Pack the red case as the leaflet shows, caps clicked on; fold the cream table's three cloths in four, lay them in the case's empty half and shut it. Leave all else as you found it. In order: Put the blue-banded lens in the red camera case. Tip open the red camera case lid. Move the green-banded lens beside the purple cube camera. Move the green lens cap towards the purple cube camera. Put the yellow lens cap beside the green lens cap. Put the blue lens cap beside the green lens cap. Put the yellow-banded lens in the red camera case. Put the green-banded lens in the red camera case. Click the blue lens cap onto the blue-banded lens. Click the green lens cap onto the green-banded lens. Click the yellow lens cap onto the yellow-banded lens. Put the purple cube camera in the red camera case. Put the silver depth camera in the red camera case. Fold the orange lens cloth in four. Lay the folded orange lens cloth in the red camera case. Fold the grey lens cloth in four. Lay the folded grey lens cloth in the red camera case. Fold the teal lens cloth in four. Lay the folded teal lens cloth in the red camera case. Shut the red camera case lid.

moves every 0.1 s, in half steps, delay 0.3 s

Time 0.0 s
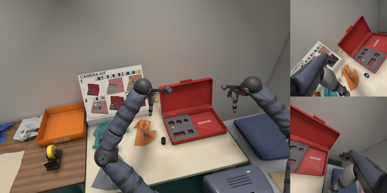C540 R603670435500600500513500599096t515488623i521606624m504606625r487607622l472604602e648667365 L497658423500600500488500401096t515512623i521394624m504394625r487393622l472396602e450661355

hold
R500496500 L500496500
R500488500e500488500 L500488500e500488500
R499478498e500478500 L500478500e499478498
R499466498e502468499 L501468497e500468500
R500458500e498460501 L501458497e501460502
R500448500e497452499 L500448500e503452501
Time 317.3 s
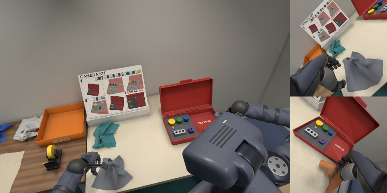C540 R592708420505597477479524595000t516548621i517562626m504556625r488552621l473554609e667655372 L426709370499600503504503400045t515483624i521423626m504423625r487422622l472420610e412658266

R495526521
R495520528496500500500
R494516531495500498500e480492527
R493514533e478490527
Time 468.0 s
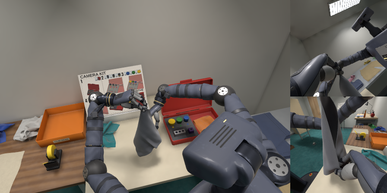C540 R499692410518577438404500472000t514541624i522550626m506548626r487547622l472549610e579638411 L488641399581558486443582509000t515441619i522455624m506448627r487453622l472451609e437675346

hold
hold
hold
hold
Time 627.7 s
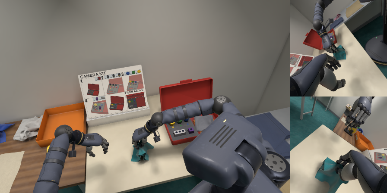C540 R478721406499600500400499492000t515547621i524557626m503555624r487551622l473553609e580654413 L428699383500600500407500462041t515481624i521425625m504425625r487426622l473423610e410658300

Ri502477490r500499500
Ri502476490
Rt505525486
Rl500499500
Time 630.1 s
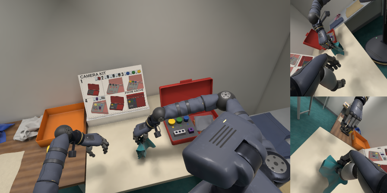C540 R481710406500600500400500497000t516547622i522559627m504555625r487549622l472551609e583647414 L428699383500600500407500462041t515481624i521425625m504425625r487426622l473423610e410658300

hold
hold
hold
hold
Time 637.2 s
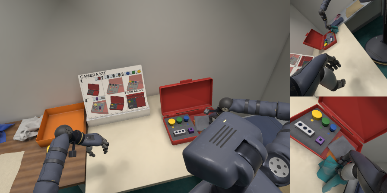C540 R588722434509593463480538591000t516547622i522559627m504555625r487549622l472551609e656649388 L428699383500600500407500462041t515481624i521425625m504425625r487426622l473423610e410658300

R492500532
R494502531
R494502531498500501500e476490519
R494502531
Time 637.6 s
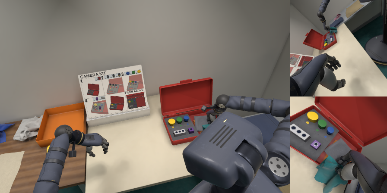C540 R586722440509592463480538590000t516547622i522559627m504555625r487549622l472551609e652648391 L428699383500600500407500462041t515481624i521425625m504425625r487426622l473423610e410658300

R493500533
R492502532499500498500
R494502531
R494502531
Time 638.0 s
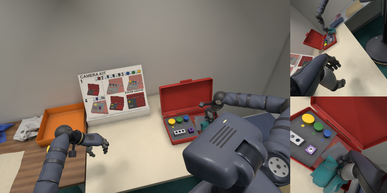C540 R585723447509592462480539590000t516547622i522559627m504555625r487549622l472551609e648647395 L428699383500600500407500462041t515481624i521425625m504425625r487426622l473423610e410658300

R494502531503502501500
R494504531504502503500
R494504531505500502500
R493504529507500501500
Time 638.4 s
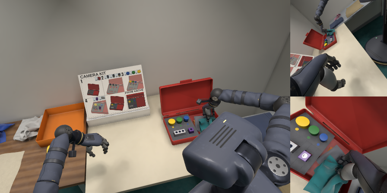C540 R583723454510592461481540590000t516547622i522559627m504555625r487549622l472551609e643647399 L428699383500600500407500462041t515481624i521425625m504425625r487426622l473423610e410658300

R493506529507500501500
R495506528508500502500
R495506528511500503500
R495506521510500502500
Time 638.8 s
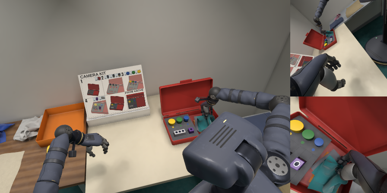C540 R582724461509593465481536591000t516547622i522559627m504555625r487549622l472551609e639648402 L428699383500600500407500462041t515481624i521425625m504425625r487426622l473423610e410658300

R498504513507500501500
R499502507
hold
hold
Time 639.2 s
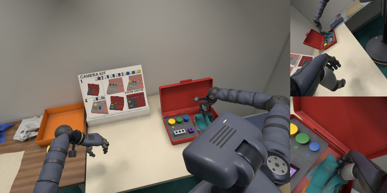C540 R581726466507595471480530593000t516547622i522559627m504555625r487549622l472551609e637649403 L428699383500600500407500462041t515481624i521425625m504425625r487426622l473423610e410658300

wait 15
R499500503
R498502505i498477490
R498502505t502514493i498485494m501497498r500506501l499506501
R498502505t500492501i500501498m500509500r500514501l499514501
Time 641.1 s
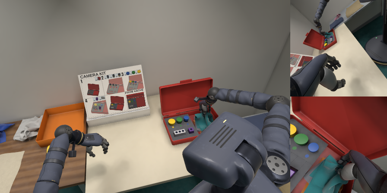C540 R581726466507596472480529594000t516547622i522559627m504555625r487549622l472551609e637649403 L428699383500600500407500462041t515481624i521425625m504425625r487426622l473423610e410658300

R498500505t500475503i501512499m501512500r500518500l500521500
R500500504t500472503i501514499m500514500r500519500l501517499
Ri500513500m500512501r500512499e496496502
R500500500t500492500i500505500m500507500l501505499
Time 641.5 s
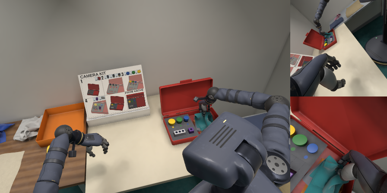C540 R580726468507596472480529594007t515539623i521561625m504562625r487562622l471564610e636649404 L428699383500600500407500462041t515481624i521425625m504425625r487426622l473423610e410658300

Rm500503500l500503500
Rt500501500
hold
R500496500
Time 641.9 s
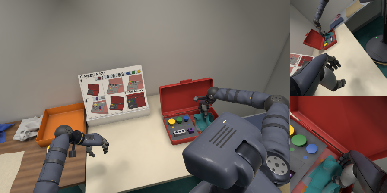C540 R580726468507596472480529594038t515520624i521574625m504573625r487574621l472576609e636649404 L428699383500600500407500462041t515481624i521425625m504425625r487426622l473423610e410658300

R500488500
R499480498
R501474497
R503470496
R502468495503500501500
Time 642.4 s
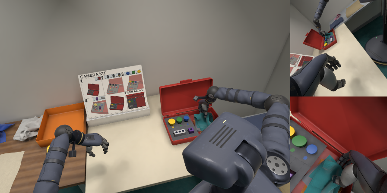C540 R580725468507596472480529594038t515520624i521574625m504573625r487574621l472576609e636648404 L428699383500600500407500462041t515481624i521425625m504425625r487426622l473423610e410658300

R502470490507500501500
R501470488511500503500
R502470487514500504500e526490481
R504470486515500503500e529488478
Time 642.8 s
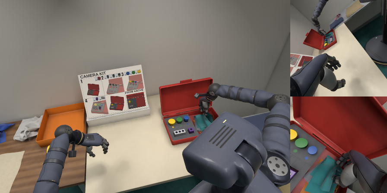C540 R580718467507596474480527594038t515520624i521574625m504573625r487574621l472576609e639646401 L428699383500600500407500462041t515481624i521425625m504425625r487426622l473423610e410658300

R504474486513500502500
R502482490508500502500
R499488494505498502500
hold
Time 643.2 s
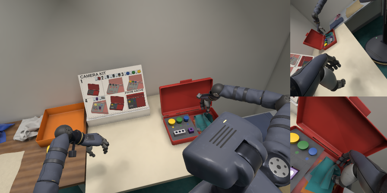C540 R581712464504599484479516597038t515520624i521574625m504573625r487574621l472576609e645644397 L428699383500600500407500462041t515481624i521425625m504425625r487426622l473423610e410658300

R500498500500500500500
hold
hold
R497506495503496501500i500499500
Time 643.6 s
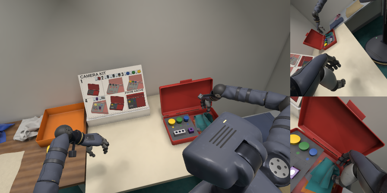C540 R581710464504599487479514597038t515520624i521574625m504573625r487574621l472576609e646644396 L428699383500600500407500462041t515481624i521425625m504425625r487426622l473423610e410658300

R493510490506490503500t500501500r500499500l500499500
R489514488509484504500t500506499i500497500m500499500
R485516485512480505500t500501500i500499500m500501500l500498500
R484518483514478506500t500505500i500497500m500499500r500499500
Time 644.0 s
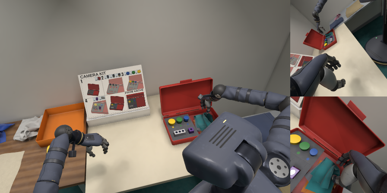C540 R580711463504599488477512596037t515520624i521573625m504573625r487574621l472576609e646644396 L428699383500600500407500462041t515481624i521425625m504425625r487426622l473423610e410658300

R484518483514478506500t499498500i500499500m500501500r500499500l500498500
R484516483513480507500t500504500i500497500m500498500
R484518483513480507500t500499500i500499500m500497500r500498500
R485520485513478507500t500504500i500498500m500499500
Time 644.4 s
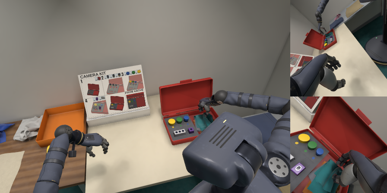C540 R577714461501600498462502593032t516524624i521571625m504573625r487572621l472574609e650647393 L428699383500600500407500462041t515481624i521425625m504425625r487426622l473423610e410658300

R485520485512478505500t500499500i500501500m500498500l500499500
R489528488510482506500
R493536490509486504500i500501500
R495542491507490505500
